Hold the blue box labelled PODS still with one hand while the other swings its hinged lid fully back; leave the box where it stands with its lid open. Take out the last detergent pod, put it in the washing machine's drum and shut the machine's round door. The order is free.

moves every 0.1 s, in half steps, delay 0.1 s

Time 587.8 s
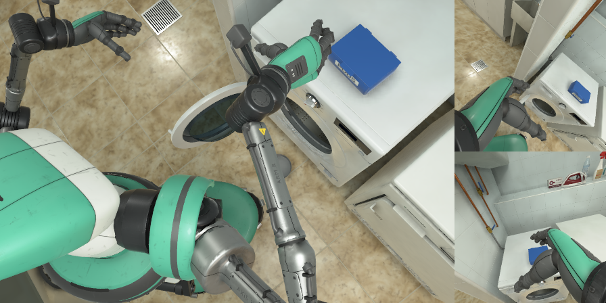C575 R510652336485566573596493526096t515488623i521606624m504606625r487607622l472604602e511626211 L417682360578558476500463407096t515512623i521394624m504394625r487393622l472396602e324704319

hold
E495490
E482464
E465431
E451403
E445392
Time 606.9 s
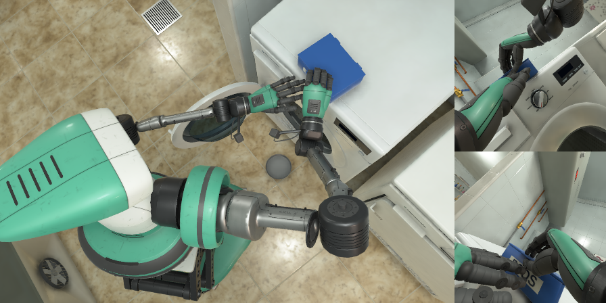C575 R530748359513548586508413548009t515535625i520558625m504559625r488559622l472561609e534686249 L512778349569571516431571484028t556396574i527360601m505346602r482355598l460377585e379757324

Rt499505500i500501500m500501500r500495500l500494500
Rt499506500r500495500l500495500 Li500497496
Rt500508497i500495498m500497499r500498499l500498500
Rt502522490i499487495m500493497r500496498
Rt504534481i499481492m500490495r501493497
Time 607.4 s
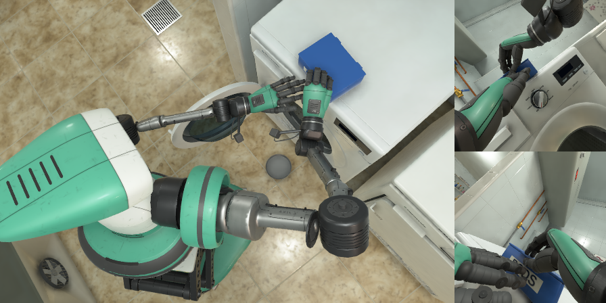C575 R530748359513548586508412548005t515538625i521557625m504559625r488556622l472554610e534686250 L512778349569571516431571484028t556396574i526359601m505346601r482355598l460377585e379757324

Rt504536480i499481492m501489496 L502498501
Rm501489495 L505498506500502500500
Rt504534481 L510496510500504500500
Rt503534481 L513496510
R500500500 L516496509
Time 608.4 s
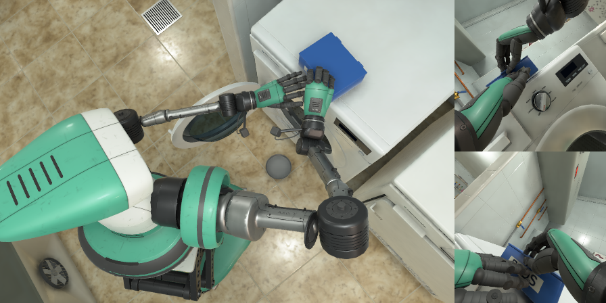C575 R531746359512551585511414549002t516539624i524554625m504559625r488557623l472554610e534684249 L517778353570570515432572486029t556396574i526359601m507344599r485353595l460377585e385751326

R492474497487498517500r501491496 L516516512m497504504r497503503
R494470498487498520500 L511514509m496506507r496504505
R494470498487500520500t507536480r501492497 L503510502m495507509r495505506
R497470500488500519500 L496508499m494506507r495506508
R497476500490498513500 L490504497m493507508r494507509
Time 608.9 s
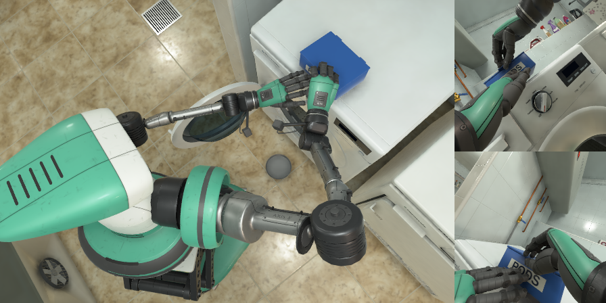C575 R531742360504559580523421557002t512538624i523551624m504558625r488558623l472554610e530677246 L519778354573567517434574488031t556396574i526359601m508341595r486349589l460377585e388752323

R498484499494498508500 L488502496m493509511r494509511
R498492499 L491500496m494507509r494509510
Lm495508509r494509510
L499504502m497507507r496508509
Lr496508509
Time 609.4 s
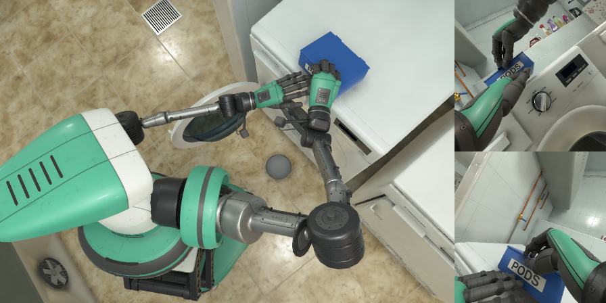C575 R532740360501561579526424559002t512538624i523552624m504558625r488558623l472554610e529675245 L517777352571568516433573488028t556396574i526359601m502347603r482355596l460377585e385753325

Lr497508508
R497496498499500502500 L494506498m499504504
R495500496500500497500 L485504486
R494504495502500494500 L482496481m500502502r498505505
R494510495503500492500 L482482484m502497497r500503503
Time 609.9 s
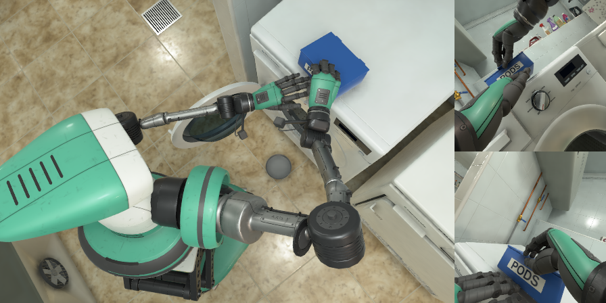C575 R531740360503560580524422558002t514538624i524552624m504557624r488556622l472554610e529675245 L515778351570570515432572486025t556396574i526359600m501352608r479362604l460377585e383754325

R495512496503500492500 L490472493m503495495r503495495
R498512499502500494500t505536480m500491496r500495498 L502472501m502495495r503493493
R499510502 L511478506m501497497
R502506501498500499500 L514490508
L510496507r501499499
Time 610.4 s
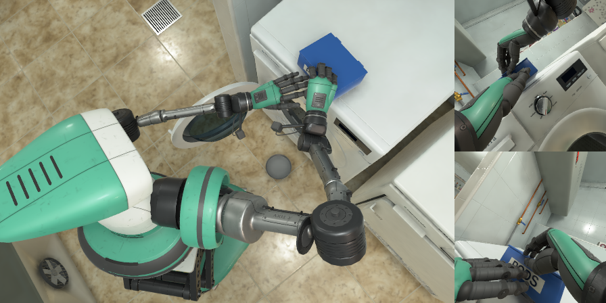C575 R530742359506556582520419554002t514538624i524553624m504557624r487556622l472554610e530678246 L514772350569571515431571486028t556396574i526359600m504347602r482356598l460377585e381753327

R502502501i496483491 L505500504
hold
hold
hold
L503494502
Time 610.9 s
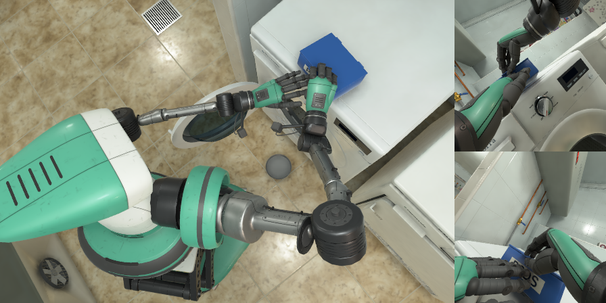C575 R530742359506556582520418554002t513539624i521553624m504557624r487555622l472554610e530678246 L515772350569571515431571486028t556396574i526359600m504346602r483355598l460377585e383751327

L506488505
L509490504
R500502500 L511500506
R497502498 L511514509
R492500497t505536480 L513522510
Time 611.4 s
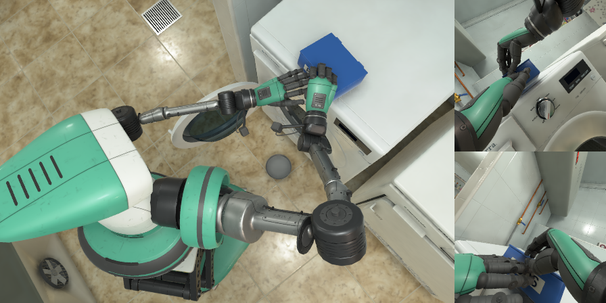C575 R531742359506556582520418554002t512539624i521553624m504558625r487556622l472554610e530678246 L517771351569571515431571486029t556396574i526359600m505346602r483355597l460377585e384750328

R489500494 L514528511
R483498492 L514530511m498501502r497502503
R482496491496498502500 L514532511
R480494490t511535481i499484492r501492497 L513530510r495505506
L510524507m495506508r494507509
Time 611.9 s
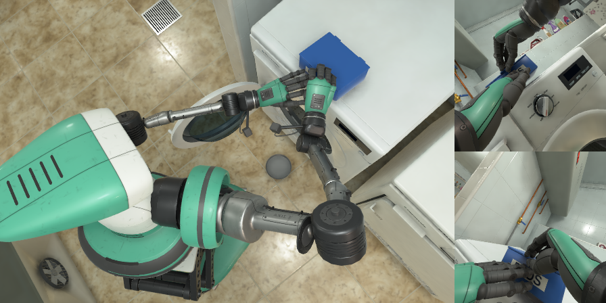C575 R530743358506557582520419555001t507539623i520551623m504559625r487559623l472555610e530678246 L520776353573567517434574488031t556396574i526359600m507341594r488349589l460377585e388751324

Ri498489495m501490496r501492497l501497499 Lr494505506
Rt505517490i497496499 Lm500501501r499499499
R502498501499500502500t499478512i498511506m500503503r500501501l500499500 Lm501501501
Rt500480512i499506505m500499503r500501502 Lm501501500r501498497
R500500500 Lm501500500r500498497
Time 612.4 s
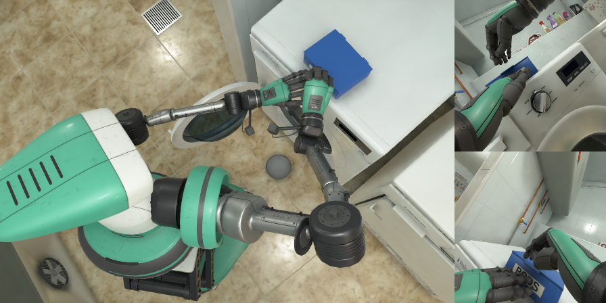C575 R528742358505558581520420556000t514562615i522548623m504553624r488551621l473552609e529676246 L521779354569570515431571486028t556396574i526359600m504347602r482356599l460377585e390748325

Rt507505494i499507501m501509500r500508500l500507500
Rt511519482i498507501m501508500r501508500l499509501 Lr500500499
Rt511520480i498508501m501508499r501509501l498514502
Rt512519479i498517503m501516505r501516504l499515501
Rt511517482i498517503m501516505r500516504l500515500
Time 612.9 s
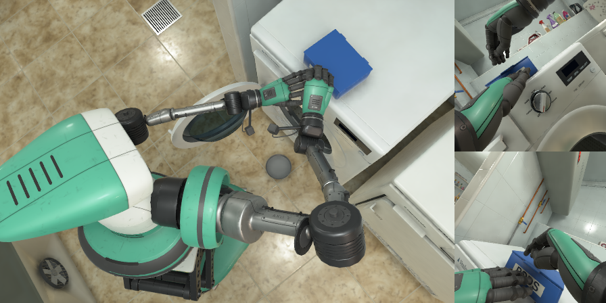C575 R528742358505558581520420556000t514567610i522555626m504559625r489561622l471565611e529676246 L521779354569571515431571485029t556396574i526359600m505346602r482356597l460377585e390748325

Rt511515484i499517503m501516505r499516503l501515499
Ri499516502m501517502r499517501l501515498
Ri499514501m500517501r498517500l500515497
Rm500517500r499517499l499514496
Ri499511500m500518499r499517498l498513495
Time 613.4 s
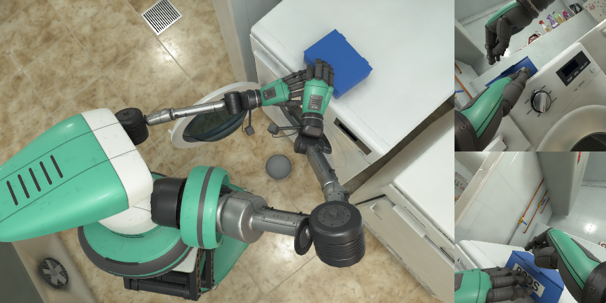C575 R528742358505558581520420556000t514574605i523569629m505588631r487589626l471589609e529676246 L521779354569571515431571486029t556396574i526359600m505346602r482356597l460377585e390748325

Rt511509487i498512500m500518498r499517497l497512495
Rt511509487i498513500m500517497r499517495l497512494
Rt511509485i498514500m500517496r498516494l497511494
Rt506506489i497513499m500517494r498516493l497508494 Li500500499
R500500500494504501500t505503494i494512498m500517493r498515492l498507495
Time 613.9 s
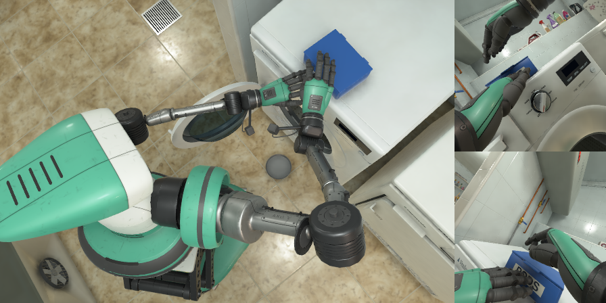C575 R528742358505558581520420556008t521578600i530586629m505616627r485615620l467608600e529676246 L521779354569571515431571486029t556396574i526359600m505346602r482356597l460377585e390748325

R498500499489510501500t505502497i493510498m500516492r499515491l498506495 Li500500499
R500502497482514501500i498511497m500516491r499514490l498507494 Li501496495
R498502496476518502500t505500500i500511496m500515489r499513489
R499504494472520501500t505498502i500508497m500514489r499510491l498505495
R499506494470522503500t506497503i500511496m500514488r499509491l498504496e471448525
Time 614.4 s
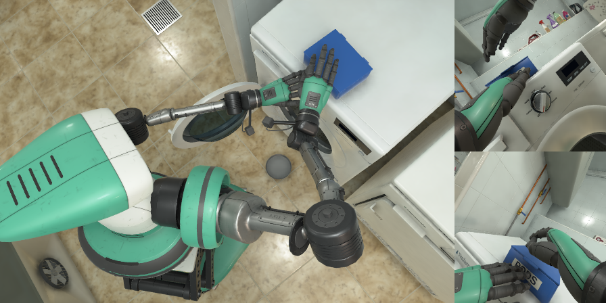C575 R528743357512569571529429564029t529579597i524605624m504641613r483638605l464618592e527671246 L521779354569571515431571486028t556396574i527360601m505346602r482356597l460377585e390748325

R502504494472520504500t506496503i501512494m500509491l498504495e460436542 Li500497496
R504504495475518503500t507496503m500505494l498504495e424402586
R501504496482512501500t507496503i501506496r500501498l499504495e409402606
R496504499490506500500t506497502i500507496m500501499r500501498l499504495
Rt506498502r500500499l499504495e478484526
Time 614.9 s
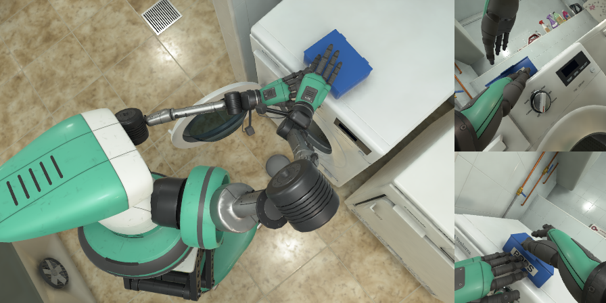C575 R528745355520583552540444573046t539573602i524615620m504653602r482645598l462623586e512652262 L521779354569571515431571486028t556396574i526360601m505346602r482356597l460377585e390748325

Rt505500500i500507496l499502497 L502500497
R504500498t501505493i501506496
Rt499507491i501506496l500499501 L500498500
Rt499506491i501506496l501498502
Rt500504493i500506496m500491509r502491509
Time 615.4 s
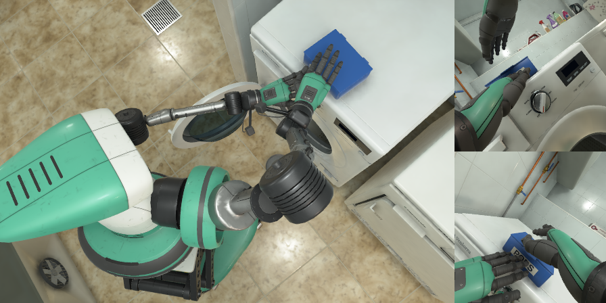C575 R529746355520583552540445573045t543578596i525622616m504653602r482645597l461624583e510650265 L521779354569571515431571486028t556396574i526360601m505346602r482356597l460377585e391748325

Rt501503494i499506496m500487512r502488511
Rt502503495i499504497r502489511
Rt502502496m500492506r501494506 L500500500
Rt503501497m500494504
Rt503501496m500495502
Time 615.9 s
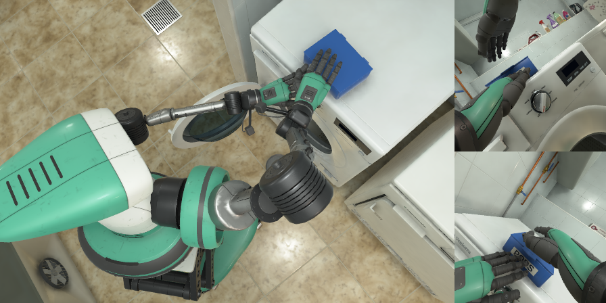C575 R529746355520583552540445573037t545583588i524630611m504639615r484632610l462623585e510650265 L521779354569571515431571486028t556396574i526359601m505346602r482356597l460377585e391748325

Rt501502495r500499500
Rt500502495m500499500
Rt501502496
Rt502501497
Rt502501497
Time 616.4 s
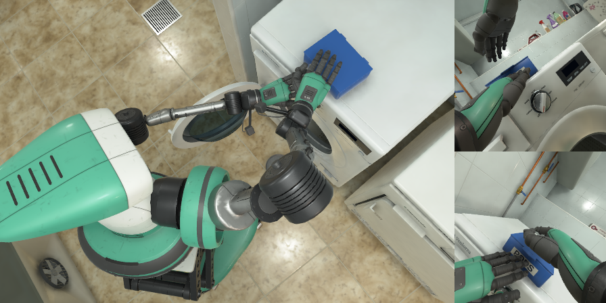C575 R529746355520583552540445573033t547585581i524630611m505635616r485631610l462623585e510650265 L521779354569571515431571486028t556396574i526359601m505346602r482356597l460377585e391748325

Rt502501497
Rt502501497
Rt516495501
Rt518493502
hold
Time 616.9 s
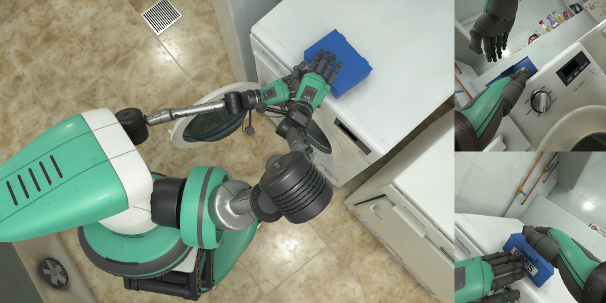C575 R529746355520583552540445573034t557584578i524630611m505635616r485631610l462623585e510650265 L521779354569571515431571486028t556396574i526359601m505346602r482356597l460377585e391748325

Rt506497501
Rt501498502
Rt498498504
Rt496498506
Rt496498506
